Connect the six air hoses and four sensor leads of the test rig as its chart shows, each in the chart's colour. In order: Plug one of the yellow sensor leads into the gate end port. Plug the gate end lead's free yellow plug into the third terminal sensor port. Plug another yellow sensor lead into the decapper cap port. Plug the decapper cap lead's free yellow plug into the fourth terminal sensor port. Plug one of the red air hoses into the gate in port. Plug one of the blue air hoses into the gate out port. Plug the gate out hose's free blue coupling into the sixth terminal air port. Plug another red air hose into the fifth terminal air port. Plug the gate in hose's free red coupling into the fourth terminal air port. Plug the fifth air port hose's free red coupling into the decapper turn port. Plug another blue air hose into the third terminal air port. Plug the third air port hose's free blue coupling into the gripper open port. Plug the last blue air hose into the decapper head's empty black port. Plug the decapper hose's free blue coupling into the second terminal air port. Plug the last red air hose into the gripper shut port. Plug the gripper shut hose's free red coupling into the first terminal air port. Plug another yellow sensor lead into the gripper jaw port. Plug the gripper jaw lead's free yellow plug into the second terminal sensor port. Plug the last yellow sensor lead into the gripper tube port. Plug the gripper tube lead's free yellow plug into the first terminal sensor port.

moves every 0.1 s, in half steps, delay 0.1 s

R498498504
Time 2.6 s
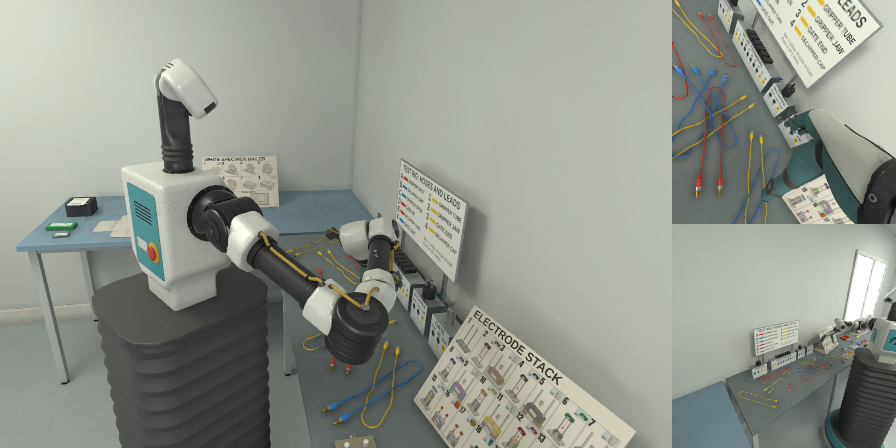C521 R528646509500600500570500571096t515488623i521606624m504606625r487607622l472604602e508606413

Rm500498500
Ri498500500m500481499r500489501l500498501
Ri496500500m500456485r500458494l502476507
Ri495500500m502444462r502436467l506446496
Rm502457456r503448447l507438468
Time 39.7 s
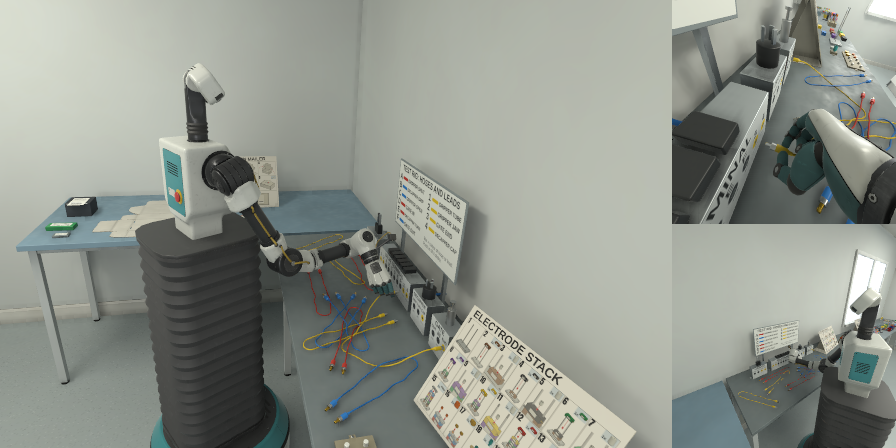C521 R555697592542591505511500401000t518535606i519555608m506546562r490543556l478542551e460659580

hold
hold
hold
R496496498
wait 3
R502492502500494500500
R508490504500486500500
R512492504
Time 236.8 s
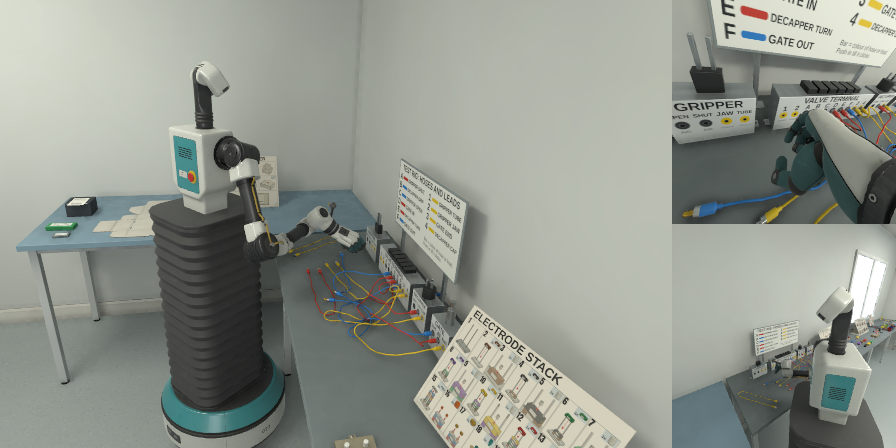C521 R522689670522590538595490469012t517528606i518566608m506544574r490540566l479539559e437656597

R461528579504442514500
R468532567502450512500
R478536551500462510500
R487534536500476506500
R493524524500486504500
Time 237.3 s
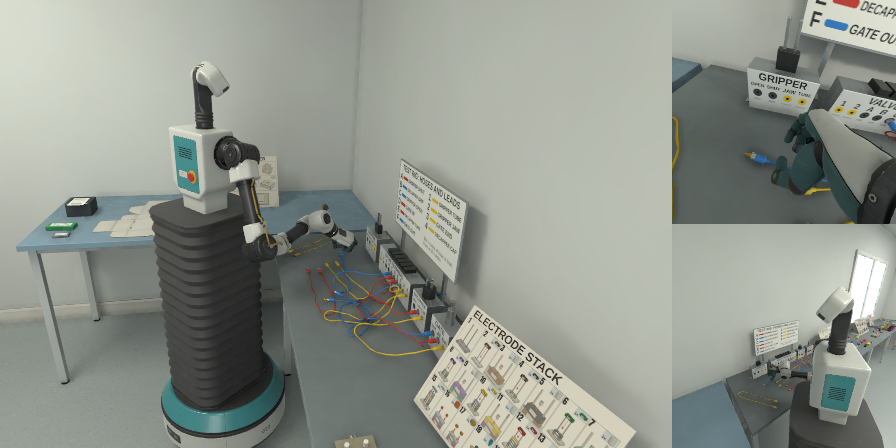C521 R514696685499590543600499505012t517528606i518566608m506544574r490540566l479539559e436659603

R495518514
R498506508
R498504504
hold
hold
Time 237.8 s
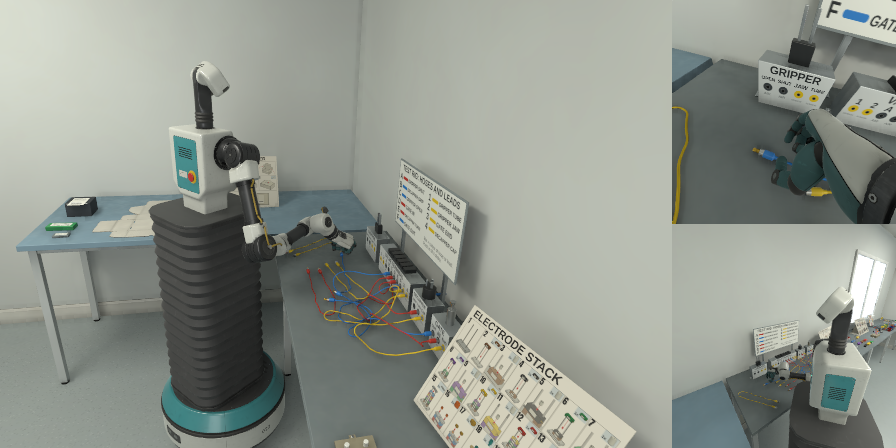C521 R513699687496590543600500508012t517528606i518566608m506544574r490540566l479539559e435660605

hold
R498504508
R497512516500498500500
R495522522
R493530524
R495532518498500500500
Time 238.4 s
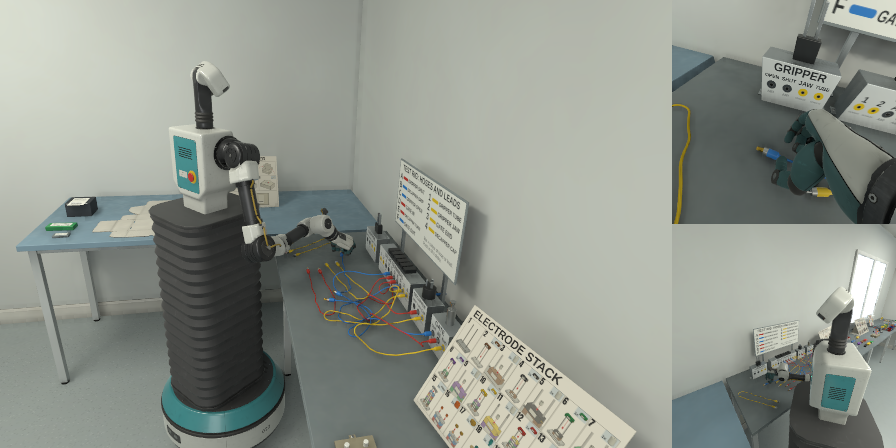C521 R513702689496590543600500509012t517528606i518566608m506544574r490540566l479539559e432663610

R496530512
R500522504
R500518502
R500512500
hold
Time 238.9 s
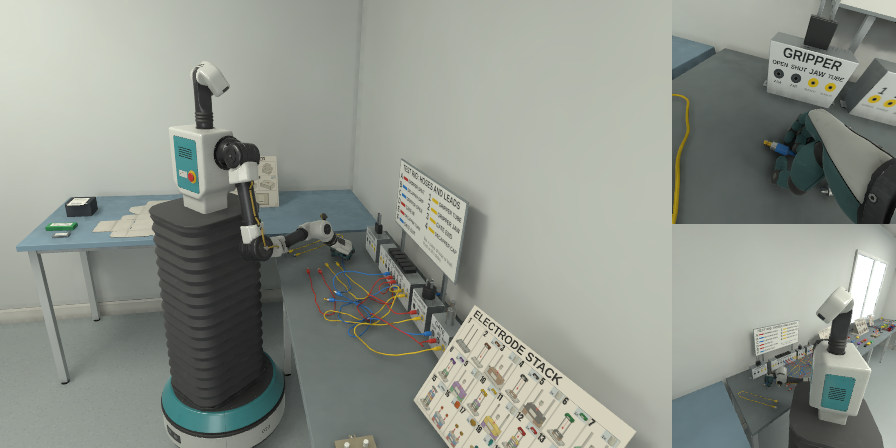C521 R513709691496590542600500509012t517528606i518566608m506544574r490540566l479539559e431664614

R498504500
R498504500498502500500t500505500i500495500
hold
hold
Ri501496501
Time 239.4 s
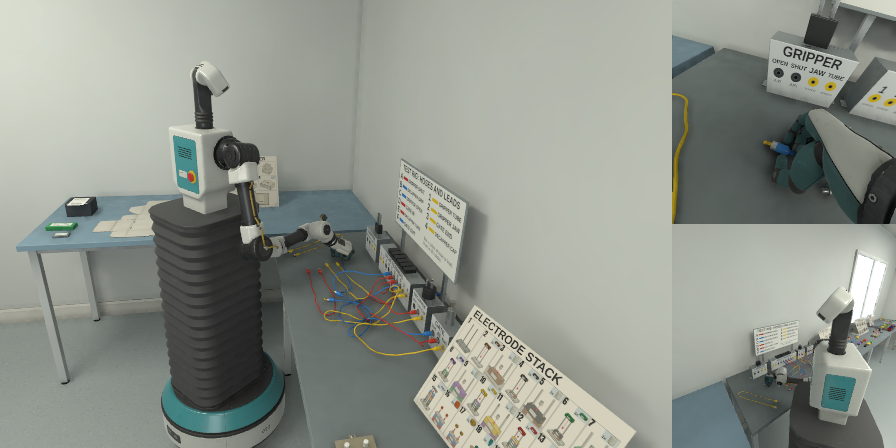C521 R513709691497591542600500509006t518532606i518563607m506544574r490540566l479539559e430664614

Ri501496501
Rt500501501i501496501
Rt500502501i500495500
Rt500502499i500496498r500500499
Rt501511494i502489493m500500497r500500498l500501498
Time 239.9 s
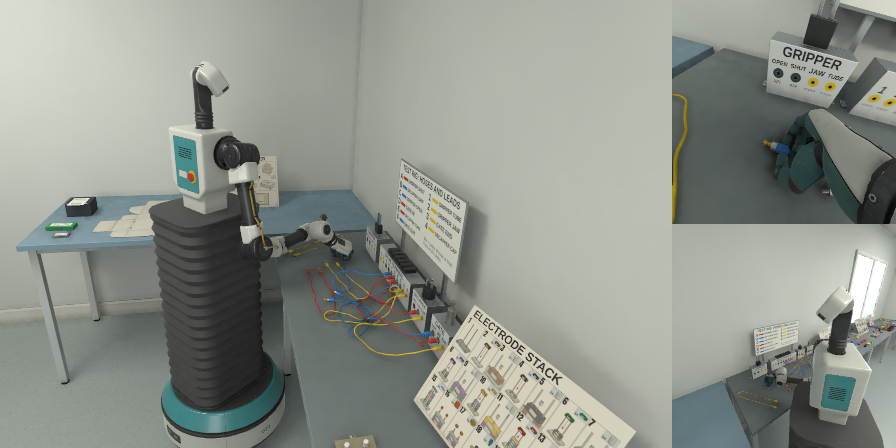C521 R513709691497591542600500508002t518534606i518558608m506544574r490540566l479539559e430664614

Rt502519489i504483488r500500497l501500497
Rt502520488i504482487m500500497r500500497
Rt503521488i504480487m500500497r500500497l501500497
Rm500500497r500500497
Rm500500497r500500497l500500498
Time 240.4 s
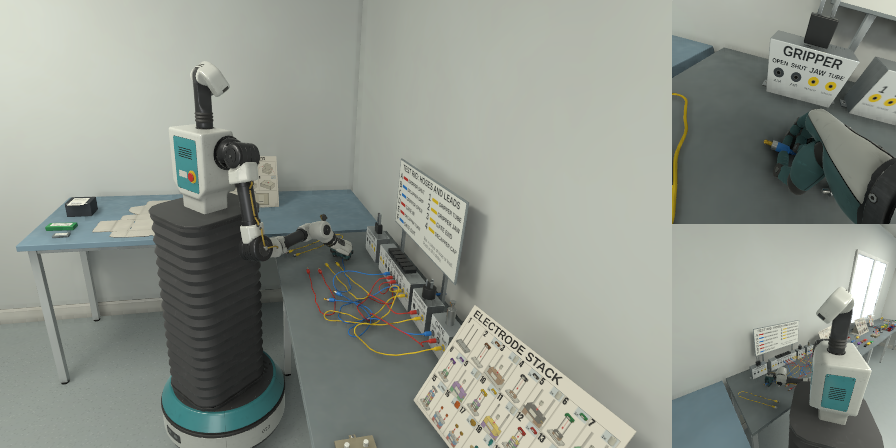C521 R513709691497591542600500508000t518535605i519557607m506544569r491540562l479539555e430664614

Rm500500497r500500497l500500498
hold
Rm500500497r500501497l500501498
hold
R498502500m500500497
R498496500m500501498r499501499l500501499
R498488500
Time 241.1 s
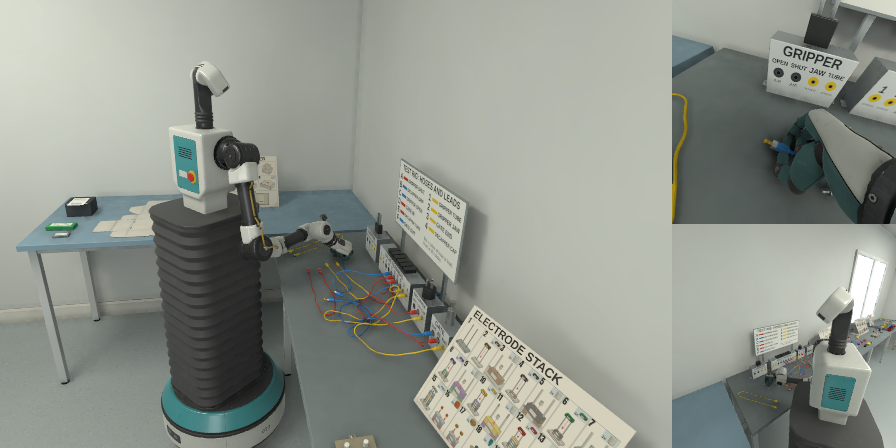C521 R513709691497591542600500508000t518535605i519557607m506544563r491541557l479540552e430664614

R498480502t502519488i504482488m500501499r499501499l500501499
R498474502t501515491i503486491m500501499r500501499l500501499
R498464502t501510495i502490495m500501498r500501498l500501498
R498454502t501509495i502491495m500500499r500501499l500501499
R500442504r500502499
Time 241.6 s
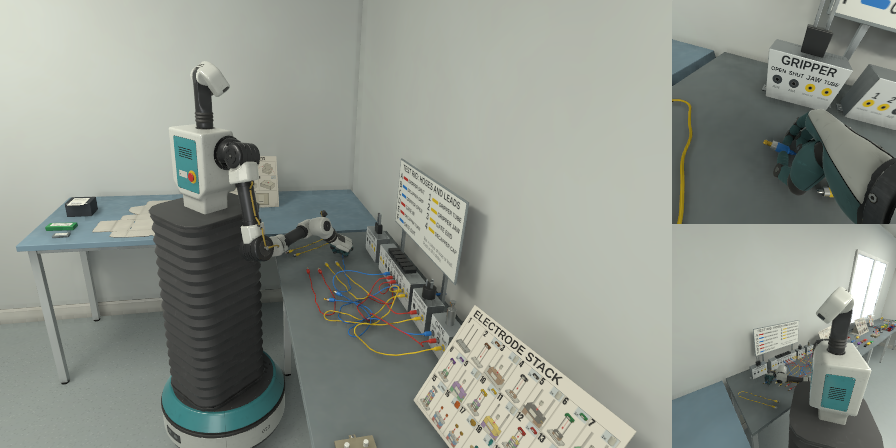C521 R512702691496591542600500508001t518535606i519557607m506546561r490542555l478542550e432664612

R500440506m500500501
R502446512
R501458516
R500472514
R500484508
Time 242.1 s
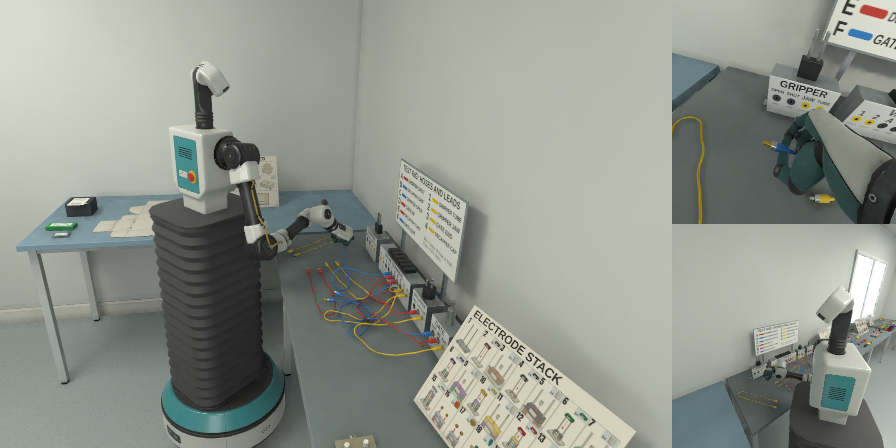C521 R513692693496591542600500508001t518535605i520557607m506546562r490543555l478542550e435663613

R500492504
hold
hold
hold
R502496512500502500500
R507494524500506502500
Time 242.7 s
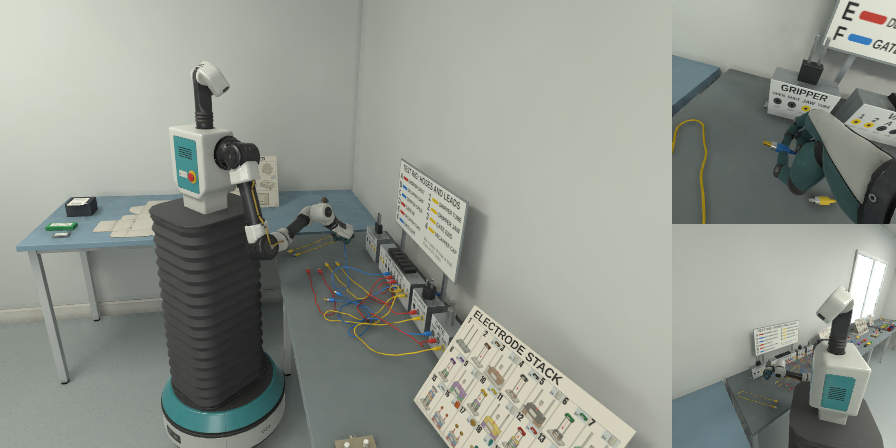C521 R513691694496591542600500508001t518535605i520557607m506546562r490543555l478542550e436663614

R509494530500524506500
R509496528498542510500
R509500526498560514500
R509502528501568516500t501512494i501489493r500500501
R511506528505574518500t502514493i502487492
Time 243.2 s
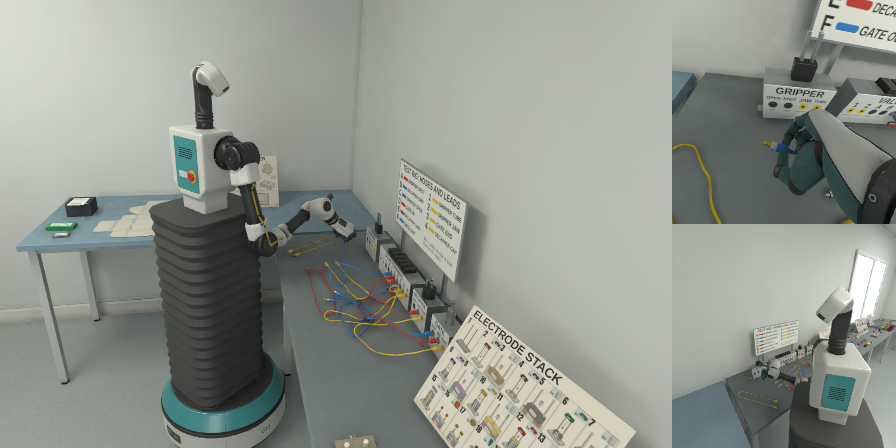C521 R516691701505591542594511467001t518535605i519557607m506546562r490543556l478542550e432667635

R515510525507576518500t503516491i503485490
R519512519507578516500t502515492i503486491
R523512515509578516500t501511495i502490494m500500499r499500499
R522512513512576514500t501509496i502491495
R524510511514572511500
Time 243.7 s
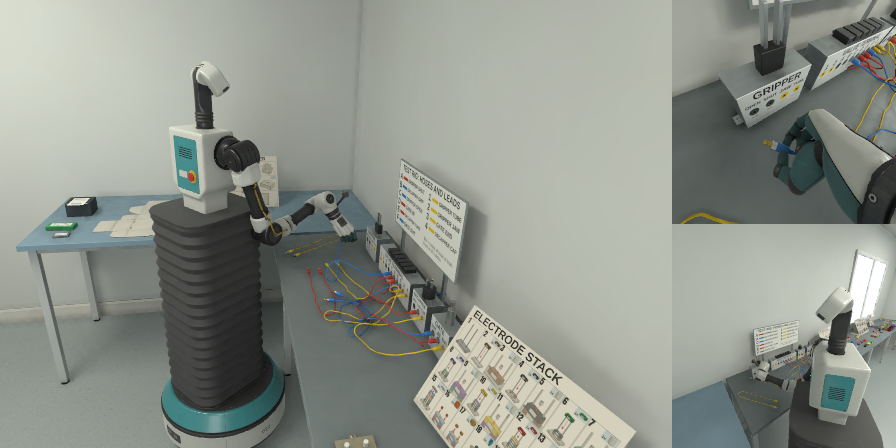C521 R522694705518589542559525423001t518535606i519557607m506546562r490543555l478542550e437663655

R520508509512566510500m500500501
R520506507512560508500
R518506505510546506500
R518506503508532504500
R516506503504518502500
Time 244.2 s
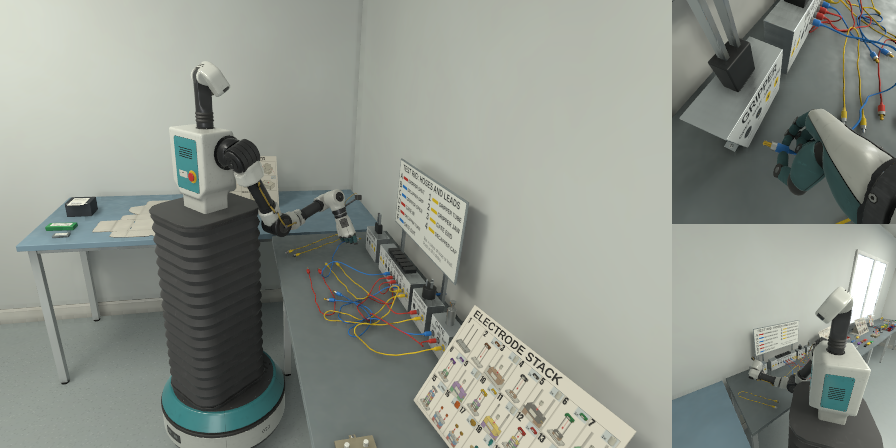C521 R528697707532586539517536408001t518535606i519557607m506546563r489543555l478542550e445658663

R512504504
R508500502
R504496500500500498500
R500496500
hold
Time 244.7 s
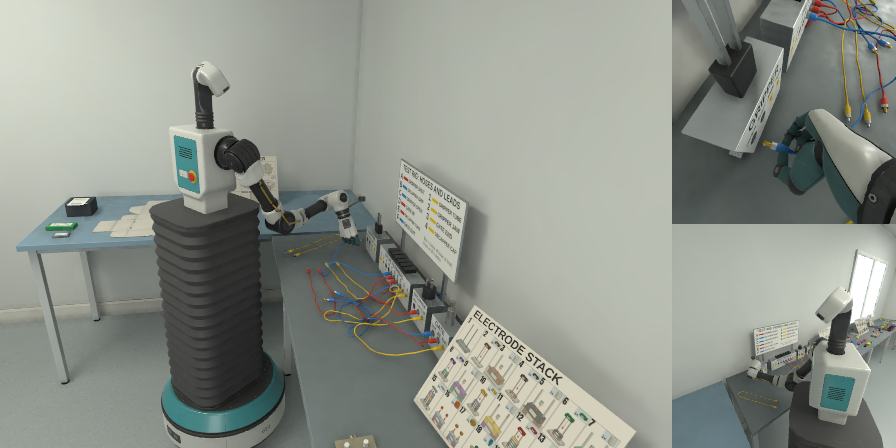C521 R530698707533586539515536408001t518535606i519557607m506546563r489543555l478542550e447657664

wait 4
R496496498
hold
hold
hold
R502496500500502500500
R508494500500504502500
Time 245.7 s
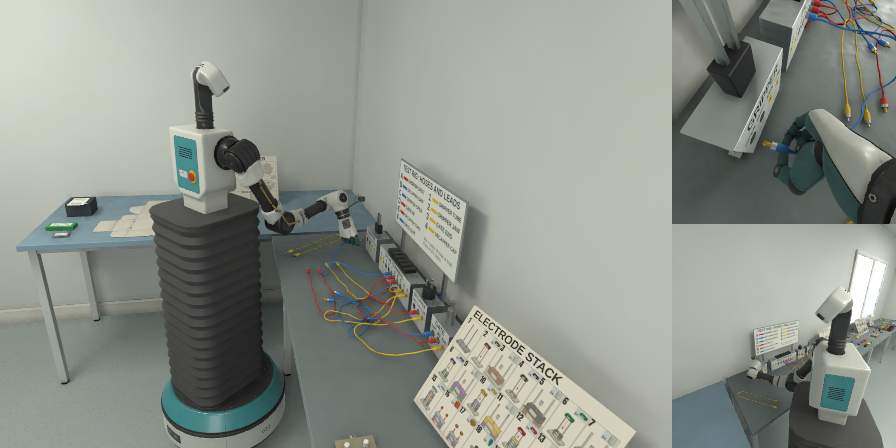C521 R530698707533586539515536408001t518535606i519557607m506546563r489543555l478542550e447657664

R514494500
R514494502
R510496502
R508496502
R508494502
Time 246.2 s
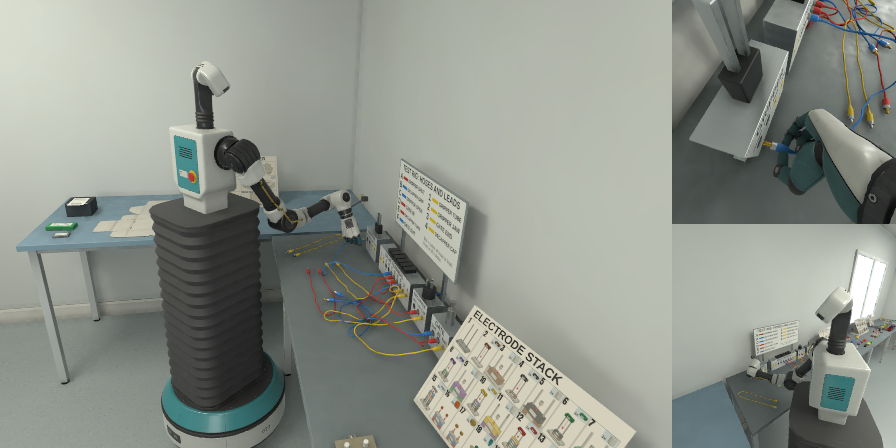C521 R533697707533587538513536408001t518535606i519557607m506546563r489543555l478542550e450655665

R508492502
R510492504500502500500
R512492504
R516490505500504500500
R518492505500504500500t502513494i502488494
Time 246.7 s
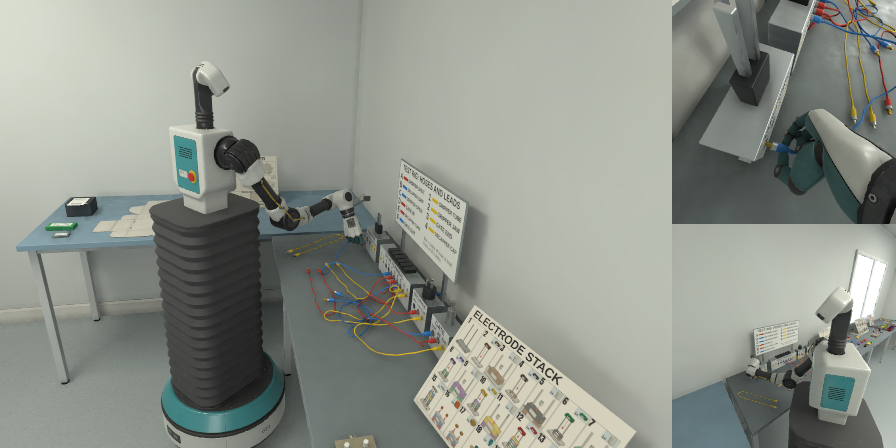C521 R536697708533587537512536407001t517535606i519557607m506546563r489543555l478542550e452653667

R520492507500506502500t502515492i502486492
R522492507500508502500t503517491i503484490
Rt505518490i504482489
R516490507t506520489i504480487
R512492508t507520488i504479486
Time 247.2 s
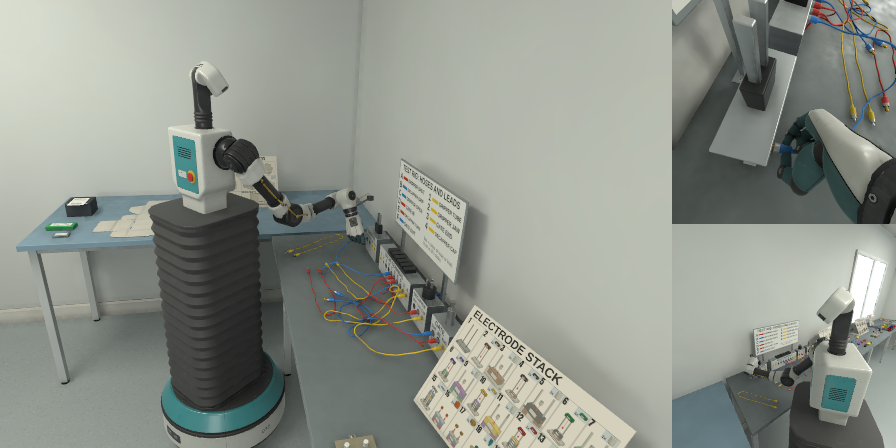C521 R537696708533588536506535407000t513536605i519557607m506546563r489543555l478542550e455650669

R512494508
R512494506
hold
hold
R516492505500504500500
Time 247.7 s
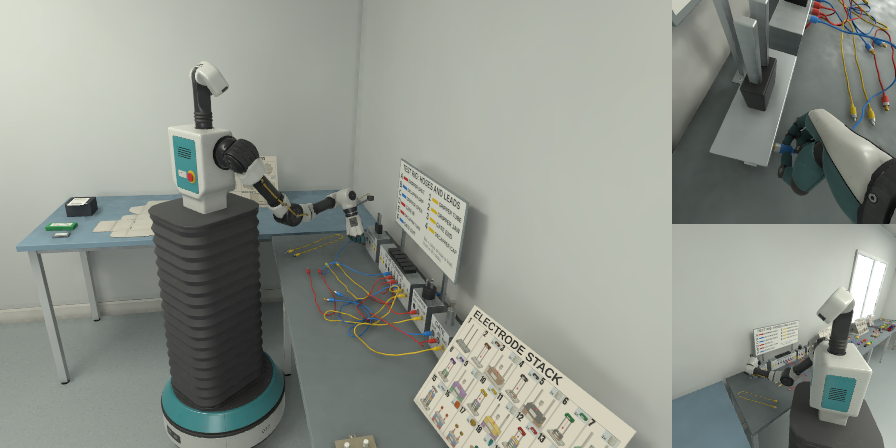C521 R538697708533588535506535407000t513537604i519557607m506546563r489543555l478542550e455650669

R518490507500506502500
R518492509
hold
R512494506
R512496506
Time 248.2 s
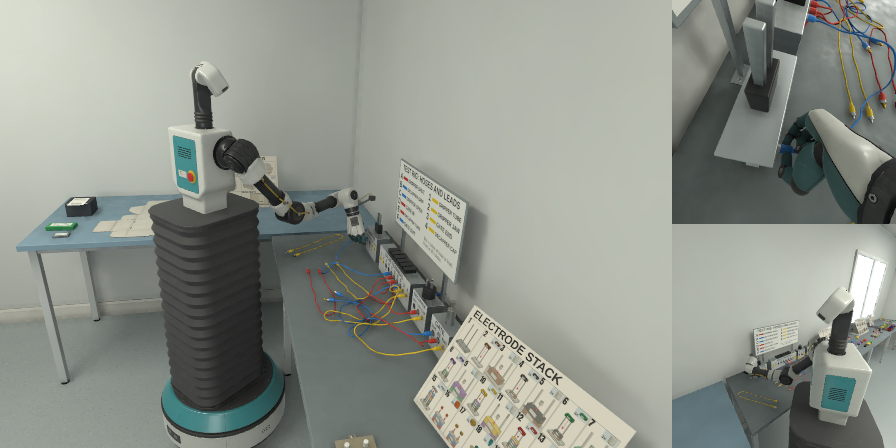C521 R538697709533588534503535407000t512537604i519557607m506546563r489543555l478542550e457649671

R512494504
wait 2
R508496502502492496500
R502496500502486494500
R496498498502484494500
R490498496500488494500t507520488r500500501l500499501
R494498496t505515492i503485491m500499503r500499502
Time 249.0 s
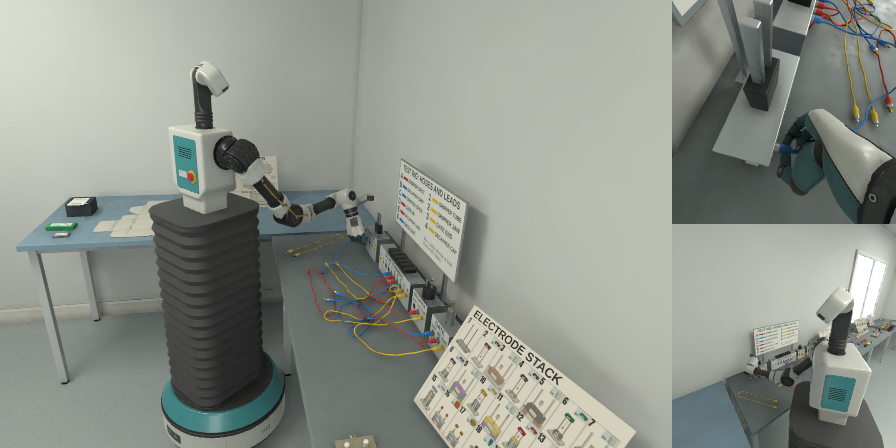C521 R538697708533587538511536407000t514536605i519556607m506546563r489543555l478542550e454652667

R498498498500496498500t503504498i500498497m500499506r500499503l501498505
Rt503495502i499507500m500498509r500498508l501499506
R500498500t503494502i499508500m500499508r500499505l501498507
Rt503493502i499507501
R498494500t501496500r500500502l501499503
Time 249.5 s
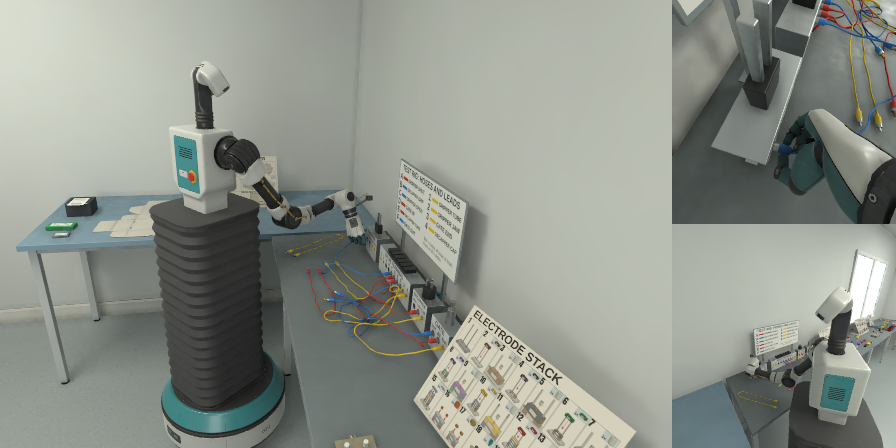C521 R538697708533586538513536408007t518531607i518563607m506543572r490541563l478540557e454652667

R496490498t500499499i500500501m500500502
R494486496t499501499i500499500r500500502
R494478492r500500502
R492470488500498500500t500498500i500502500
R483466485498488500500t500498500r500499501
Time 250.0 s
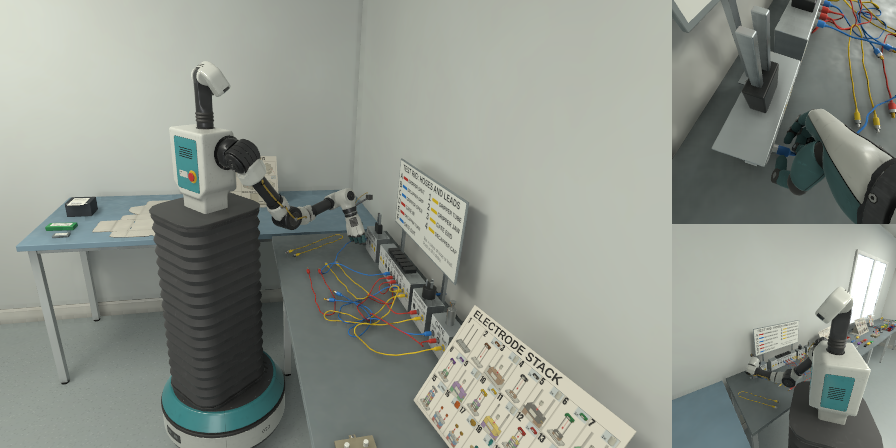C521 R537693707533586539514536408010t517529606i518565608m507543575r490541565l479539559e453653666

R473470483496474500500
R467474481494454498500
R467476481492438494500
R467482481492428492500
R465486481492424492500
